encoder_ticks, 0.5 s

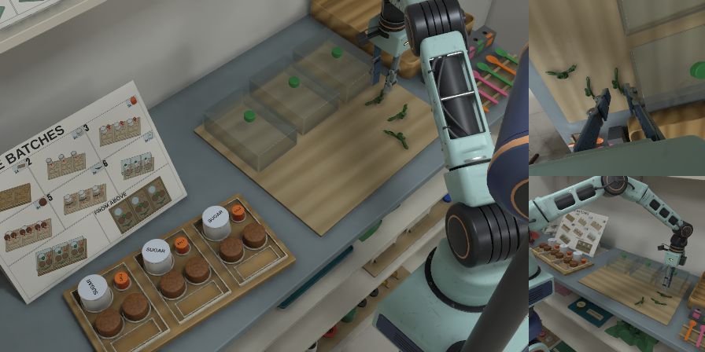R joints 28 58 -16 64 15 60 -134, 541 -376 76, -1 1 -100, 100 0 -1, 32. Torso joints 421. Base. Camera -168 673 1251, 46 -42 -79, -67 -74 0
2368,2713,1869,2779,2224,2730,518,32,421,0,0,2048

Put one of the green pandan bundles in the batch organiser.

2359,2717,1853,2786,2242,2719,508,32,422,0,0,2048
